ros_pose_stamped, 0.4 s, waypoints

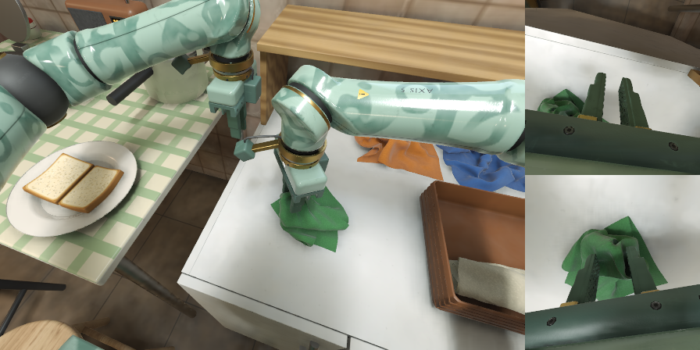R 498 50 61, -1 0 -100, 83 55 -1, 34. L 586 191 123, 0 0 -100, 100 1 0, 18. Base. Head 19 52. Camera 243 24 450, 58 20 -79, 32 -95 0
right_pose: {position: {x: 0.4979, y: 0.0504, z: 0.0608}, orientation: {x: -0.472, y: -0.882, z: 0.001, w: 0.005}}
right_gripper: {position: 0.0339}
left_pose: {position: {x: 0.5860, y: 0.1913, z: 0.1234}, orientation: {x: -0.705, y: -0.709, z: -0.002, w: 0.000}}
left_gripper: {position: 0.0177}
base: {forward: 0.0000, left: 0.0000, turn_left: 0.000}
head: {pan: 0.324, tilt: 0.905}

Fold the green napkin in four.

right_pose: {position: {x: 0.4957, y: 0.0469, z: 0.0931}, orientation: {x: -0.420, y: -0.907, z: 0.002, w: 0.000}}
left_pose: {position: {x: 0.5917, y: 0.1856, z: 0.1184}, orientation: {x: -0.601, y: -0.799, z: -0.001, w: 0.002}}
left_gripper: {position: 0.0337}
